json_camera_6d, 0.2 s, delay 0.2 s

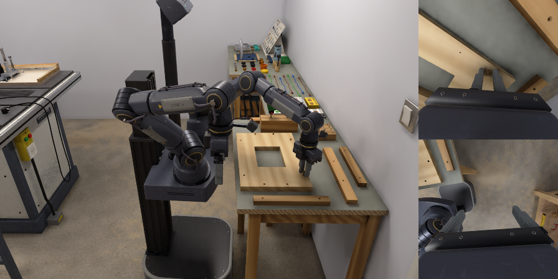R 33 83 944, 2 87 49, -10 49 -86, 110. L 385 130 1310, 3 86 50, 48 43 -76, 20. Base. Camera 810, -2 -87 -49
{"right": {"position": [0.033, 0.083, 0.944], "rotation": [0.995, 0.032, -0.093, -0.097, 0.493, -0.865], "gripper": 0.110}, "left": {"position": [0.385, 0.130, 1.310], "rotation": [0.875, -0.263, 0.406, 0.483, 0.428, -0.764], "gripper": 0.020}, "base": [0.000, 0.000, 0.000]}

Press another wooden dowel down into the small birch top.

{"right": {"position": [0.033, 0.083, 0.944], "rotation": [0.995, 0.030, -0.094, -0.097, 0.491, -0.866], "gripper": 0.110}, "left": {"position": [0.385, 0.118, 1.304], "rotation": [0.875, -0.264, 0.406, 0.484, 0.427, -0.764], "gripper": 0.020}, "base": [0.000, 0.000, 0.000]}
